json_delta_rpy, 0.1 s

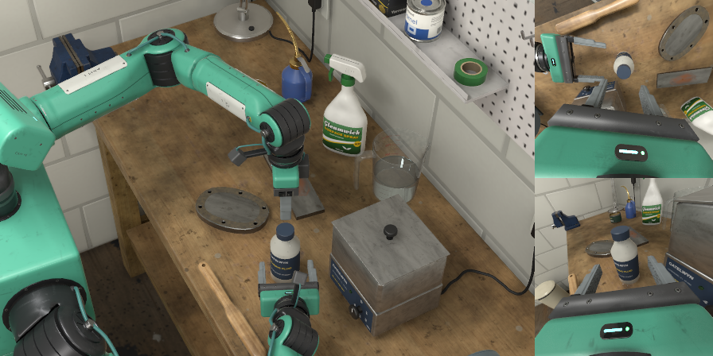R 542 -94 109, 37 90 -24, 93 -38 0, 86. L 569 -31 236, 0 0 -100, 39 92 0, 60. Camera 60 -1088 1528, 28 63 -72, 91 -42 -1

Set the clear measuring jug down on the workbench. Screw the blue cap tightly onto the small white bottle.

{"done": true}
